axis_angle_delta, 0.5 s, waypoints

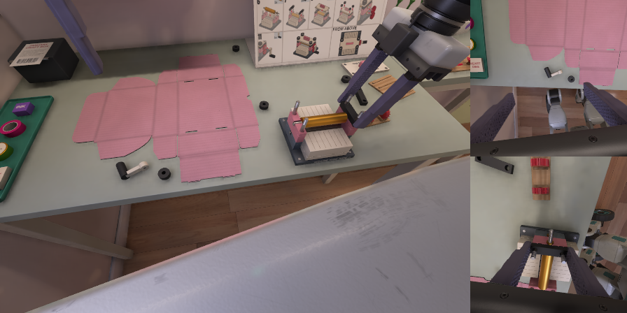R 350 -369 86, 4 22 -98, -98 19 0, 65. L 419 135 245, 0 0 -100, 0 -100 0, 128. Base. Head -20 57. Camera 136 -23 390, 51 -18 -84, -33 -94 0

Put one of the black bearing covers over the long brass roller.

right position: 0.0 0.0 0.0; rotation: -0.96 0.28 0.02 0.5; gripper: 8.0
left position: 0.0 0.0 0.0
base: 0.0 0.0 0.0
